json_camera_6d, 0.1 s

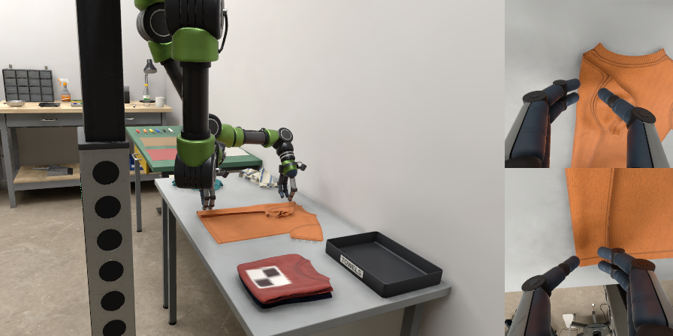R -175 135 1441, -5 96 26, 40 26 -88, 26, tips 0 -22 145, 12 21 147, -12 21 146. L 144 114 1574, -2 97 25, 41 24 -88, 26, tips 0 22 145, 12 -21 147, -12 -21 147. Base. Camera 1372, 5 -96 -27
{"right": {"position": [-0.175, 0.135, 1.441], "rotation": [0.914, -0.066, 0.399, 0.402, 0.259, -0.878], "gripper": 0.026, "thumb": [0.000, -0.022, 0.145], "index": [0.012, 0.021, 0.147], "middle": [-0.012, 0.021, 0.146]}, "left": {"position": [0.144, 0.114, 1.574], "rotation": [0.913, -0.080, 0.400, 0.407, 0.238, -0.882], "gripper": 0.026, "thumb": [0.000, 0.022, 0.145], "index": [0.012, -0.021, 0.147], "middle": [-0.012, -0.021, 0.147]}, "base": [0.000, 0.000, 0.000]}

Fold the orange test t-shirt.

{"right": {"position": [-0.180, 0.140, 1.452], "rotation": [0.914, -0.067, 0.400, 0.403, 0.261, -0.877], "gripper": 0.026, "thumb": [0.000, -0.022, 0.146], "index": [0.012, 0.021, 0.147], "middle": [-0.012, 0.021, 0.147]}, "left": {"position": [0.149, 0.119, 1.583], "rotation": [0.913, -0.073, 0.402, 0.407, 0.261, -0.876], "gripper": 0.026, "thumb": [0.000, 0.022, 0.145], "index": [0.012, -0.021, 0.147], "middle": [-0.012, -0.021, 0.147]}, "base": [0.000, 0.000, 0.000]}
